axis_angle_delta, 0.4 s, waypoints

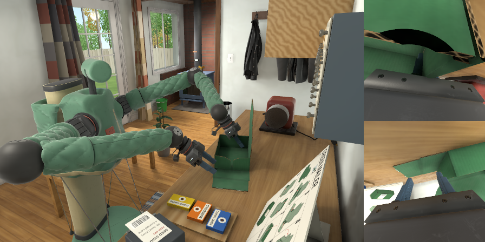R 748 -282 59, 76 15 -63, -14 99 7, 60. L 859 19 23, 58 0 -82, -1 100 0, 9. Base. Camera 852 -1141 570, -24 91 -34, 97 24 -4

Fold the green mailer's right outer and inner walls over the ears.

right position: -0.7 -1.9 -3.3; rotation: 0.58 -0.11 0.81 1.9
left position: 0.1 0.5 -0.4; rotation: -0.95 -0.29 0.13 10.1; gripper: 0.0
base: 0.0 0.0 0.0
